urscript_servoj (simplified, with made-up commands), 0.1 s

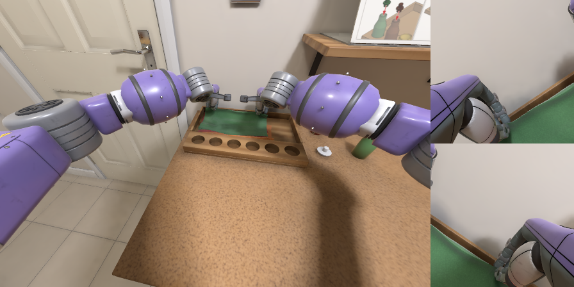R joints 122 25 -88 77 -144 60 -112, 754 -83 57, 32 -1 -95, 95 -3 32, 0, tips 15 44 123, 21 55 126, 4 54 124, -12 51 122. L joints 118 27 -81 75 36 -56 59, 761 93 57, 32 -1 -95, -95 4 -32, 0, tips 15 -44 122, 21 -57 124, 4 -56 124, -12 -53 122. Torso joints 253. Base. Head 8 42. Camera 214 12 361, 74 10 -67, 14 -99 0
right: servoj([2.1310, 0.4405, -1.5393, 1.3397, -2.5189, 1.0451, -1.9500])
right: rq_move(255)
right: set_thumb([0.015, 0.044, 0.123])
right: set_index([0.021, 0.055, 0.126])
right: set_middle([0.004, 0.054, 0.124])
right: set_ring([-0.012, 0.051, 0.122])
left: servoj([2.0596, 0.4675, -1.4184, 1.3135, 0.6280, -0.9840, 1.0250])
left: rq_move(255)
left: set_thumb([0.015, -0.044, 0.122])
left: set_index([0.021, -0.057, 0.124])
left: set_middle([0.004, -0.056, 0.124])
left: set_ring([-0.012, -0.053, 0.122])
set_torso([0.253])
set_base([0.000, 0.000, 0.0000])
set_head([0.1394, 0.7335])

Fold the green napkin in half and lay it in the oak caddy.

right: servoj([2.1257, 0.4404, -1.5405, 1.3386, -2.5328, 1.0366, -1.9399])
right: set_thumb([0.016, 0.054, 0.119])
right: set_index([0.020, 0.046, 0.122])
right: set_middle([0.004, 0.053, 0.123])
left: servoj([2.0578, 0.4661, -1.4183, 1.3077, 0.6261, -0.9796, 1.0249])
left: rq_move(254)
left: set_thumb([0.016, -0.050, 0.120])
left: set_index([0.021, -0.051, 0.122])
left: set_middle([0.004, -0.055, 0.123])
